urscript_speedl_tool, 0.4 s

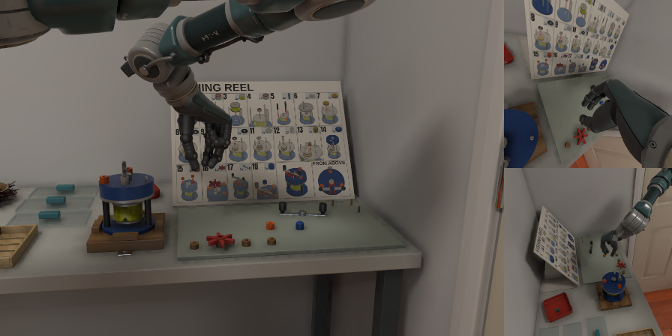R -90 215 855, -1 100 0, 67 1 74, 16, tips 15 31 124, 23 62 125, 6 62 125, -10 40 66, -22 39 60. Base. Camera 361, 0 26 97, 100 -1 0

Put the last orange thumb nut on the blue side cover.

speedl(in_tool([-0.138, 0.160, 0.113, 0.01, -0.01, -0.31]), a=5)
rq_move(213)
set_thumb([0.000, 0.000, 0.000])
set_index([0.000, 0.000, 0.000])
set_middle([0.000, 0.000, 0.000])
set_ring([0.000, 0.000, 0.000])
set_little([0.000, 0.000, 0.000])
set_base([0.000, 0.000, 0.000])
